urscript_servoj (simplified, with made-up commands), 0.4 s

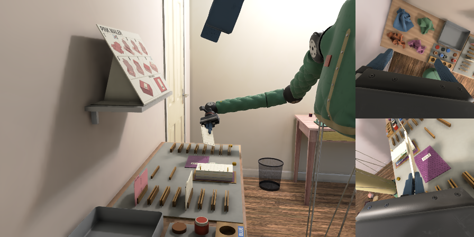R joints -11 61 2 90 -59 81 -74, 569 -582 150, 9 85 -52, 90 -29 -32, 4. L joints 33 110 -29 104 105 -70 7, 586 760 605, 36 2 -93, 4 -100 0, 110. Torso joints 870. Base. Camera 599 1050 573, 9 -97 -21, -100 -9 -1
right: servoj([-0.1937, 1.0666, 0.0393, 1.5692, -1.0282, 1.4121, -1.2896])
right: rq_move(246)
left: servoj([0.5723, 1.9273, -0.5048, 1.8216, 1.8364, -1.2163, 0.1204])
left: rq_move(0)
set_torso([0.870])
set_base([0.000, 0.000, 0.0000])

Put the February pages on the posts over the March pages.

right: servoj([-0.2718, 0.9935, 0.0830, 1.6477, -0.8823, 1.3204, -1.0825])
right: rq_move(255)
left: servoj([0.5712, 1.9265, -0.5036, 1.8211, 1.8356, -1.2168, 0.1207])
set_base([0.000, 0.000, -0.0001])
